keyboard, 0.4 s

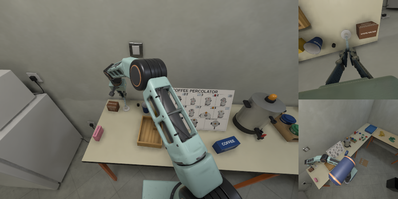R -196 611 656, 3 94 33, -100 0 7, 9. Base. Camera 771, 0 71 71, 100 0 0

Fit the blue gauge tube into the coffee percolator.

> d8 r41 s3 x9
